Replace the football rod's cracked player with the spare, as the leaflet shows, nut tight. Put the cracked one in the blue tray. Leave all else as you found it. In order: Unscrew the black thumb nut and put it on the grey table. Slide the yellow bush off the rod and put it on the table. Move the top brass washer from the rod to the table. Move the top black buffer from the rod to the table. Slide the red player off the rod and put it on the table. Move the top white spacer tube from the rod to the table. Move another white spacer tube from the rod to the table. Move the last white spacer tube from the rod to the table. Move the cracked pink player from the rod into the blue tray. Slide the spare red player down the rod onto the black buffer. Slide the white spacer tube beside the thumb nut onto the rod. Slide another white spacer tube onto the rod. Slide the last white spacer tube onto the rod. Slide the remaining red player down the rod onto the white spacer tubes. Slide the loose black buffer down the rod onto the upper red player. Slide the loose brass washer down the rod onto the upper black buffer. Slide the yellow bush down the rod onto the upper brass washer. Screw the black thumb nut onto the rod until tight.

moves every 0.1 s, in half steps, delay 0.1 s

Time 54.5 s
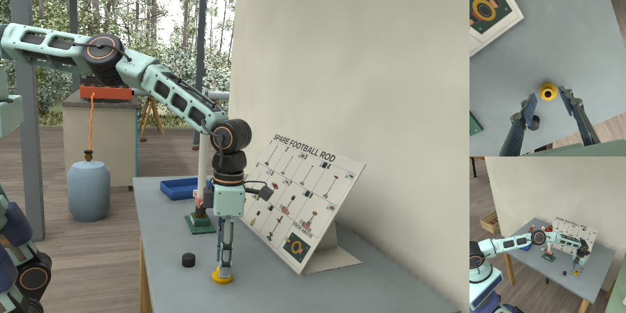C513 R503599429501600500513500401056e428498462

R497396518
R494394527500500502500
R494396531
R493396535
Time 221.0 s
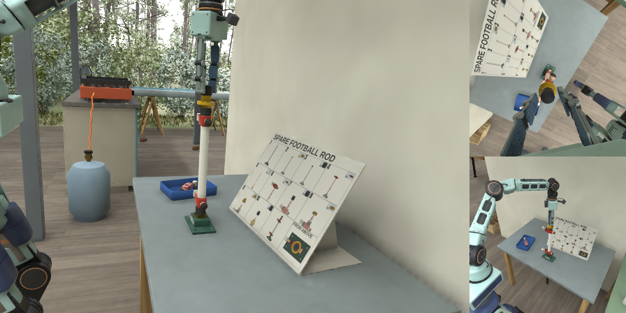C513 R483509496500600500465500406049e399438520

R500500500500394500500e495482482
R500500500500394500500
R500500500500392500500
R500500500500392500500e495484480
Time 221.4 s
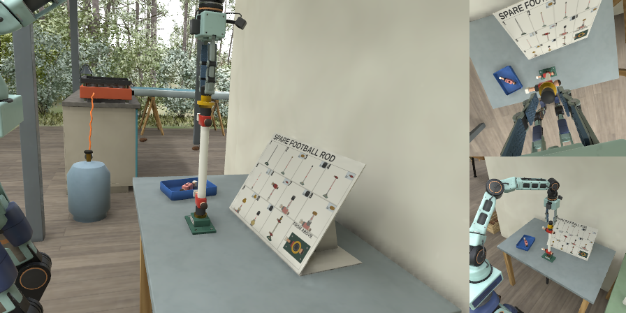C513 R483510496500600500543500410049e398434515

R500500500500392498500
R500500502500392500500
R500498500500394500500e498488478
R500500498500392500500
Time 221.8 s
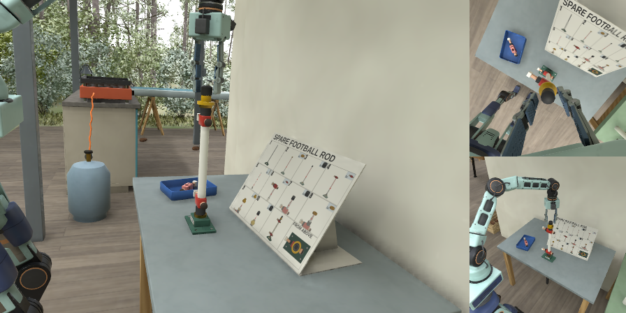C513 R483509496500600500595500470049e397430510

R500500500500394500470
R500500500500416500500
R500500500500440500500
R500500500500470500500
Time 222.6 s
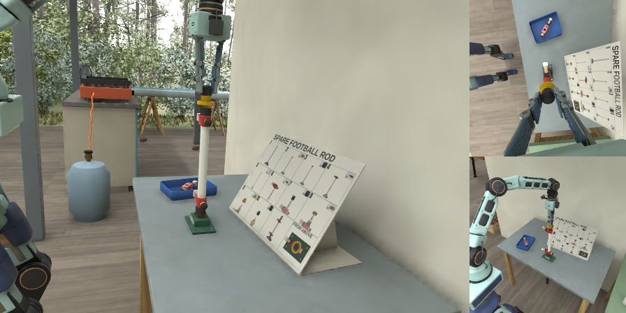C513 R483510496500600500589500547030e397427505

hold
R500500500500534500500
R500500500500572500500
R500500500500592500500
R500500500500602500500e500514526
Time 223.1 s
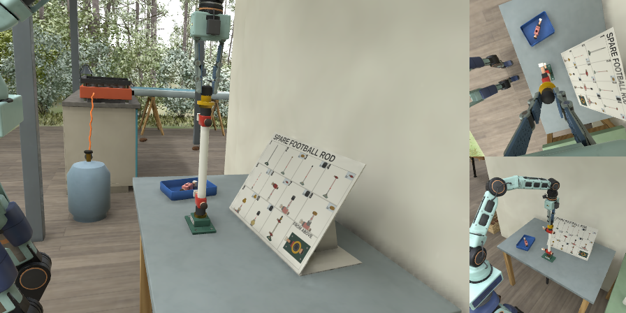C513 R483510496500600500598500521030e397428506

R500500500500606500500
R500500500498606500500
R500500500498606500500e502518526
R500500500500608500500
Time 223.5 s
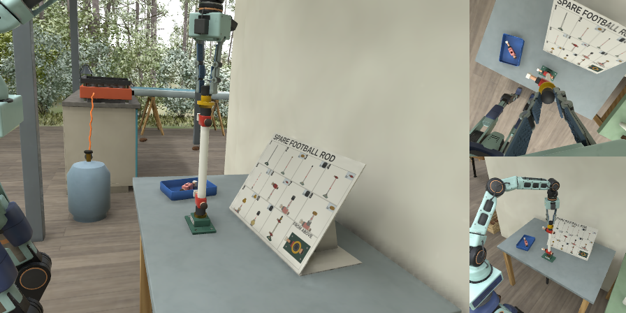C513 R483510496500600500584500446030e397431511

R500500500500610500500
R500500500500608500500e504520524
R500500500500608500500
R500500500500608500500
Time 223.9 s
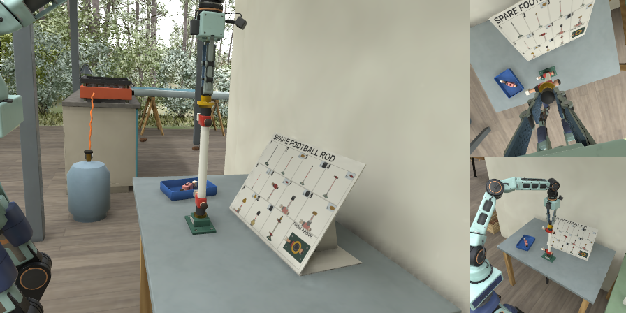C513 R483510496500600500517500401030e398435516

R500500500500608500500e506522522
R500498502500608500500
R500498502500610500500
R500498502500608500500e505522518
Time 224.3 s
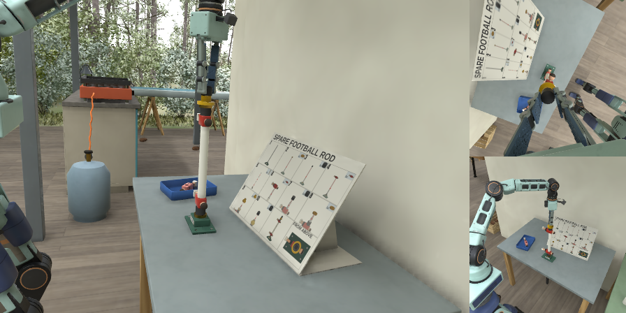C513 R483510496500600500440500420030e399439521

R500498502500606500500
R500498502500608500500
R500498502500608500500e507524516
R500498502500608500500
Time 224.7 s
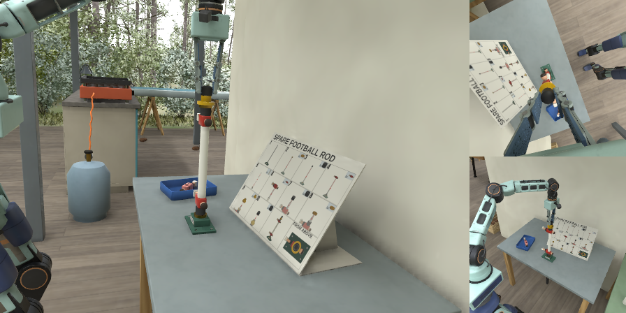C513 R483510496500600500400500490030e400443524

R500498502500608500500
R500498502500608500500e509524511
R500498502500608500500
R500498502500608500500
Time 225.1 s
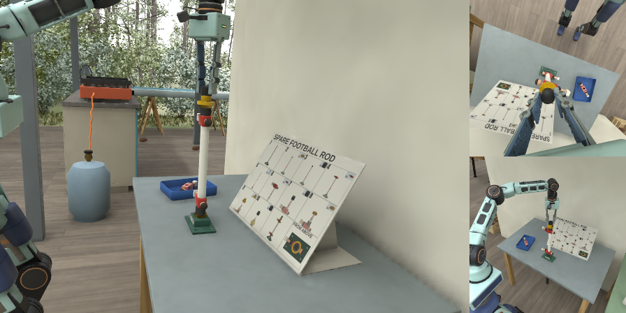C513 R483510496500600500425500566030e401449527

R500498502500608500500e509520507
R502498502500604500500
R502498502500584500500
R502498502500558500520e504512504
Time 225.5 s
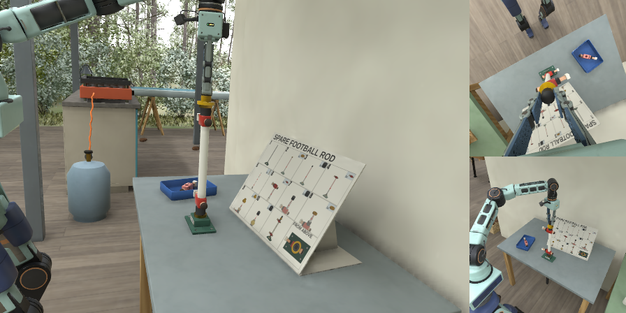C513 R483510496500600500497500600030e403453529

R500498502500530500500
R500500500500510500500
hold
hold
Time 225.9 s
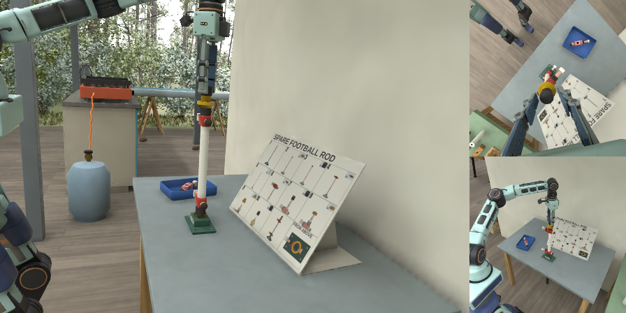C513 R483510497500600500524500597050e403454530

hold
hold
R500500500500464500500
R500500500500428500500e496488496
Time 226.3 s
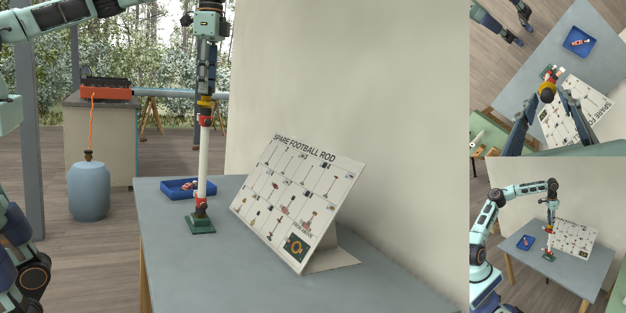C513 R483510496500600500521500598050e403454530

R498500500500408500500
R498500498500398500500e493482492
R500500500500394500500
R500500500500392500500e495482490
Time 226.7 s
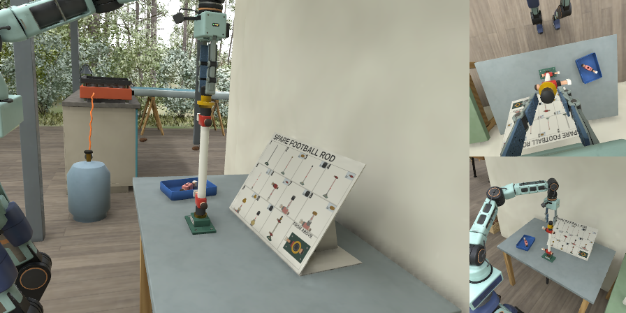C513 R483510496500600500451500587050e402451528

R500500500500394500500
R500500500500394500500
R500500500500392500500e493480490
R500500500500392500500
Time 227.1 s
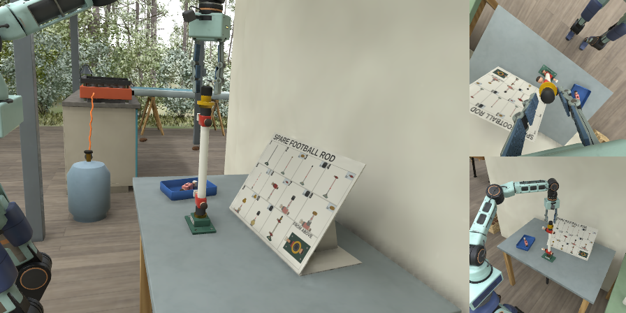C513 R483510496500600500403500524050e401446526

R500500500500392500500
R500498500500392500500e493480486
R500498500500392500500
R500500500500392500500
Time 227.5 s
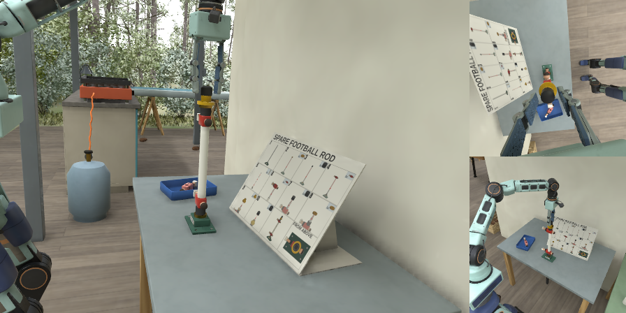C513 R483510496500600500417500445050e400442523

R500500500500394498500e493480484
R500500500500392500500
R500500500500392500500
R500500498500392500500e495482482
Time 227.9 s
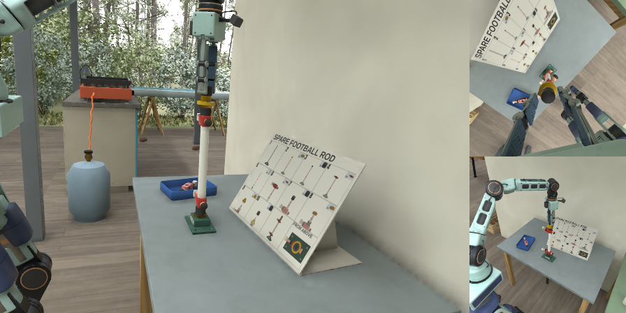C513 R483510496500600500484500401050e398437519

R500500500500392500500
R500500502500394500500
R500500500500394500500e495482482
R500498500500392500500
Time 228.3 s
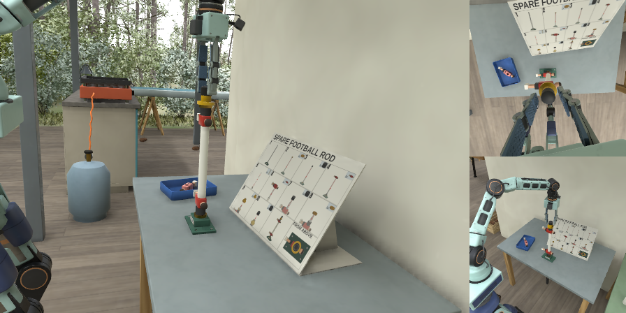C513 R483510496500600500561500421050e398433514

R500500500500392500500
R500500500500392498500e494486478
R500500500500394500500
R500500500500396500469
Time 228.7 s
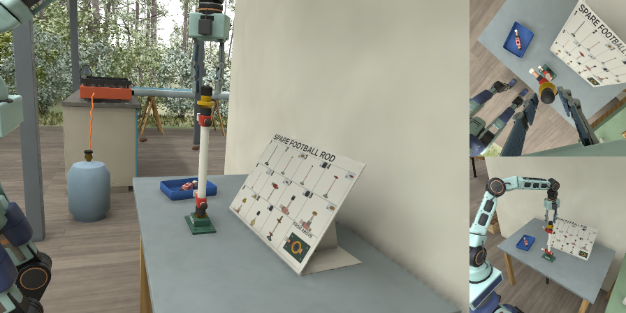C513 R483510496500600500600500490050e397430509

R500500498500416500500
R500500500500442500500
R500500502500468500500e498498500
hold
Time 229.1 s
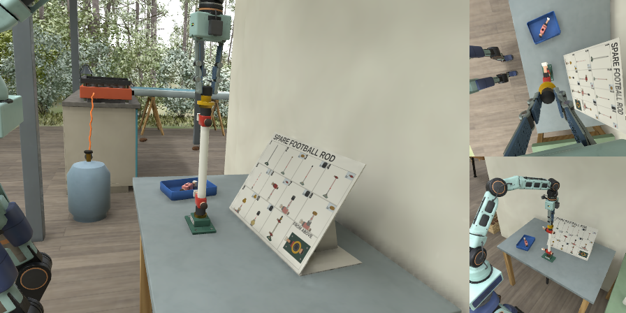C513 R483510496500600500589500545031e397427505

hold
hold
hold
hold
R500500500500536500500
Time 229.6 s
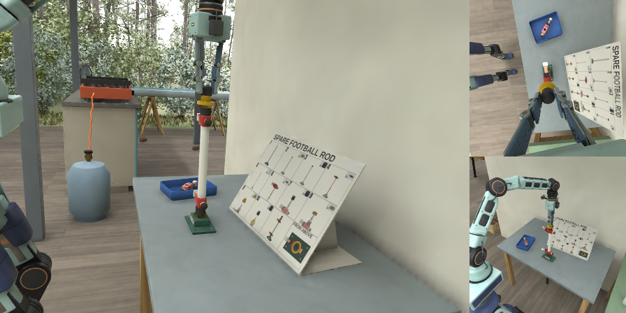C513 R483510496500600500588500547030e397428505

R500500500500572500500
R500500500500590500500
R500500500500600500500e500512526
R500500500500606500500
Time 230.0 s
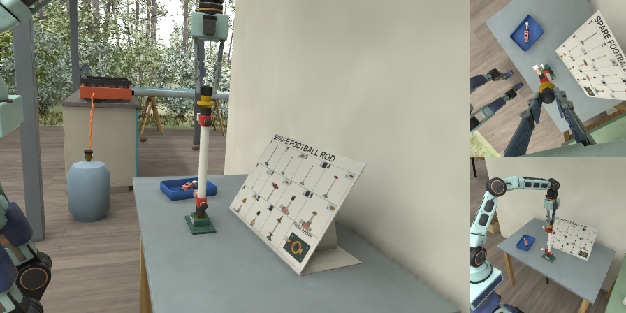C513 R483510496500600500600500494030e397429507

R500500500500606500500
R500500500500604500500e502518526
R500500500500604500500
R500500500500606500500
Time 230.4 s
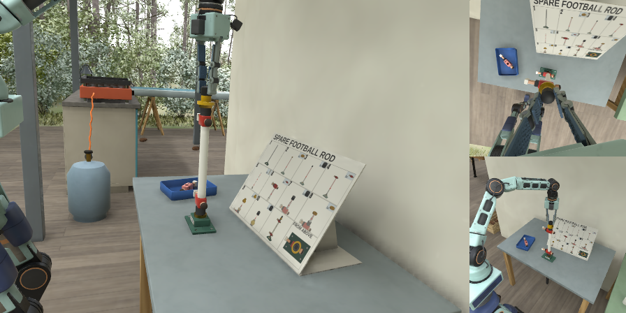C513 R483510496500600500565500424030e397432513

R500500500500606500500
R500500500500606500500e506522524
R500500500500606500500
R500498502500606500500
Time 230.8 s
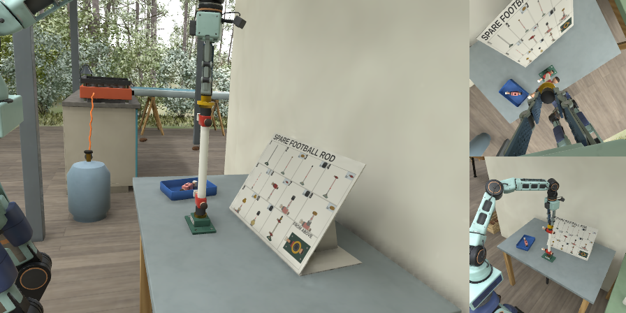C513 R483510496500600500490500400030e398436518

R500498500500608500500e507522519
R500498500500604500500
R500498500500604500500
R500498502500606500500e507522516
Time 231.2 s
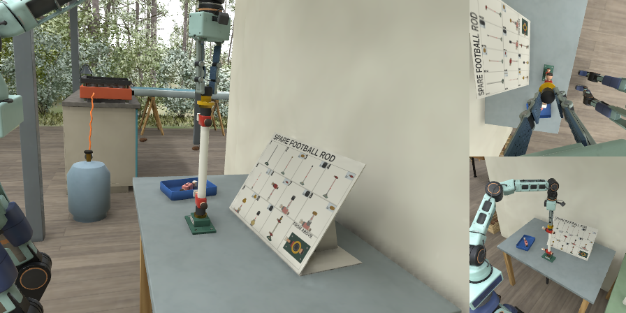C513 R483510496500600500421500438030e399440522

R500498502500606500500
R500498502500606500500e507522514
R500498502500606500500
R500498502500608500500e507524514
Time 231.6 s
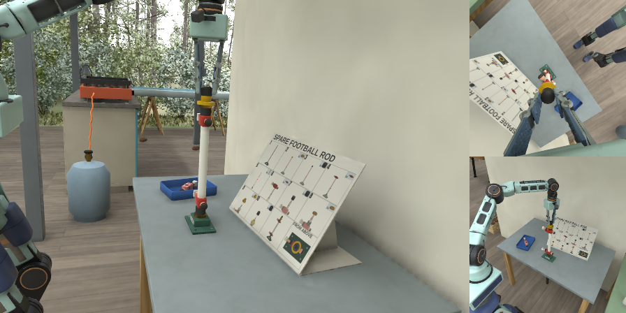C513 R483510496500600500401500513030e400445525

R500498502500608500500
R500498502500608500500
R500498502500604500500e507522510
R500498500500584500500
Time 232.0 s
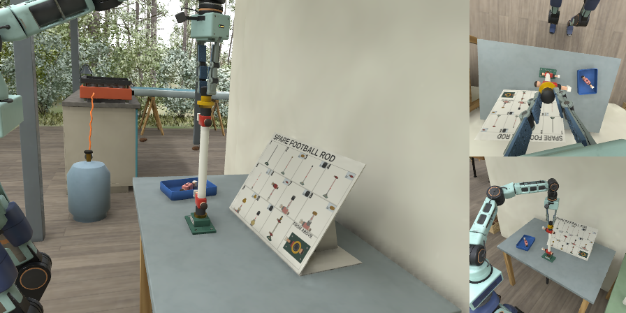C513 R483510496500600500440500580030e402449528

R500498500500562500500
R498498500500536500500
hold
hold
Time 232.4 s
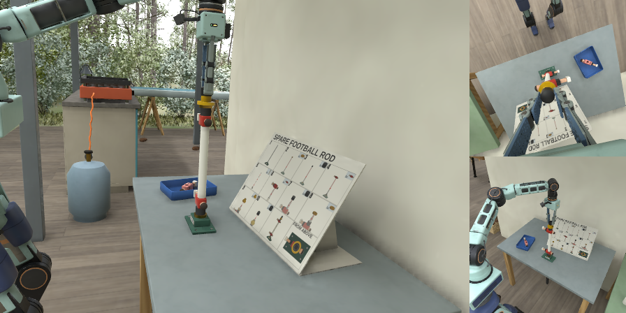C513 R483510496500600500474500596031e403452529

R498498500500502500525
hold
hold
hold
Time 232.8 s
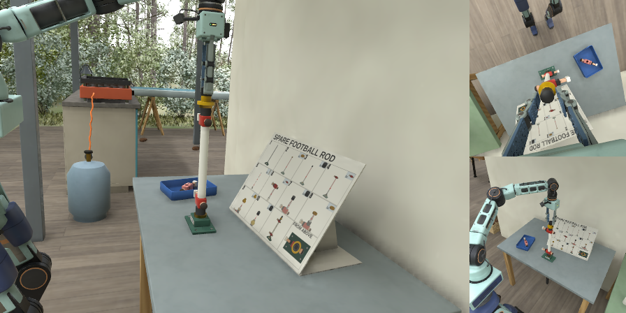C513 R483510496500600500475500597047e402452529

hold
hold
R500498500500500500540
R500486500500500500540
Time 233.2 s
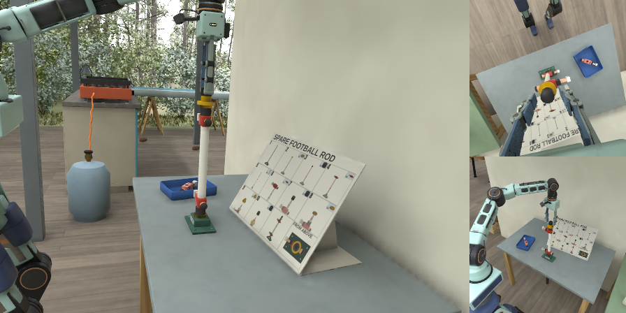C513 R483510496500600500475500597056e403452529

R500474500500500500540
R496466498500500500540
R490462499500500500540e494488496
R472454498500500500540e481480507
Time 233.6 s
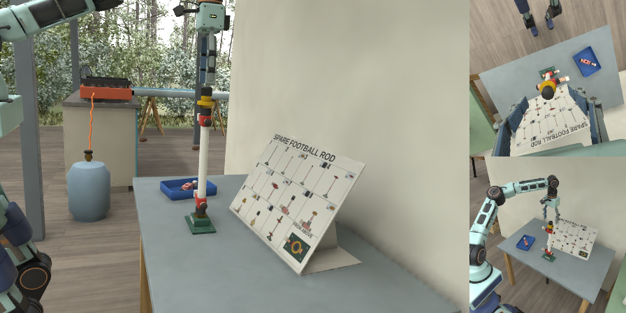C513 R482504496500600500475500597104e402450527

R450446496500500500527e463468515
R427444491e447460522
R415448488e440460527
R413454488e438462527
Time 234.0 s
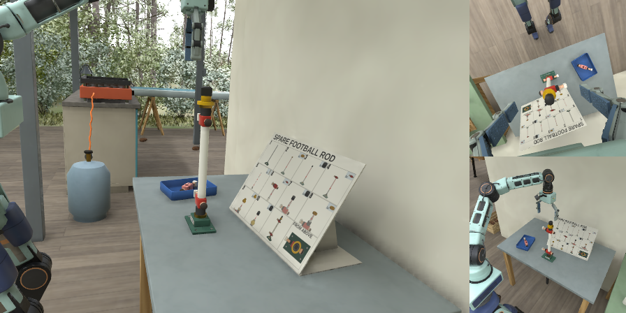C513 R470493494501600500475500597138e394443530

R419464490e442470522
R439476492e457480515
R462486495e475490508
R482494497
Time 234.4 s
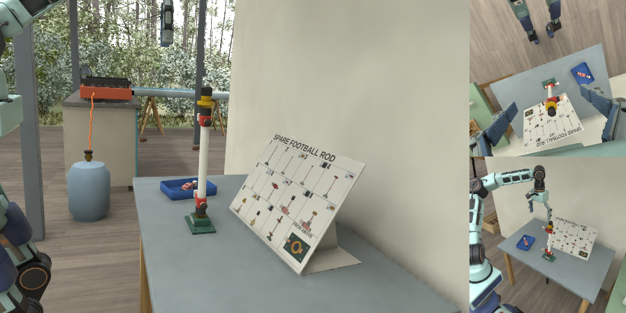C513 R455485492501600500475500597137e381436536

hold
hold
hold
hold
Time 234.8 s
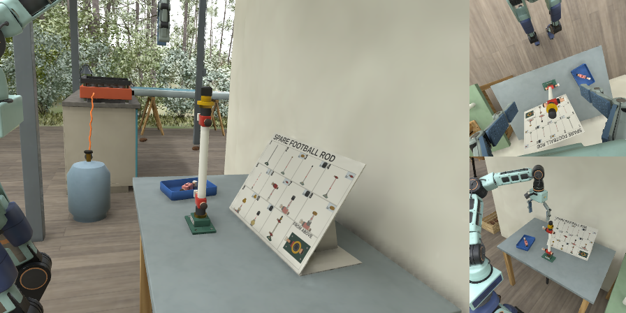C513 R453485492500600500475500597137e380436536

hold
hold
hold
hold
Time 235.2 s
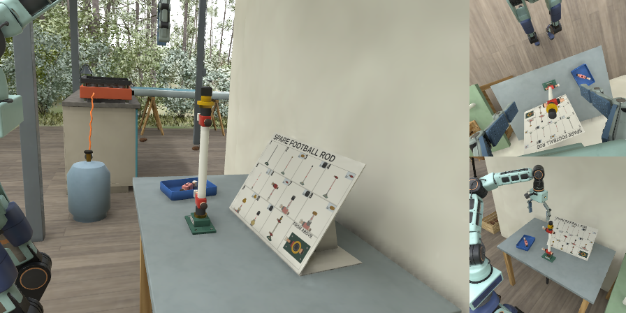C513 R453485492500600500475500597138e380436536

hold
hold
hold
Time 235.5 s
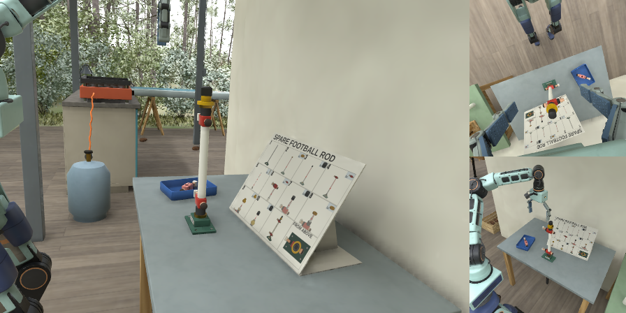C513 R453485492500600500475500597138e380436536

hold
hold
hold
hold
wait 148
done
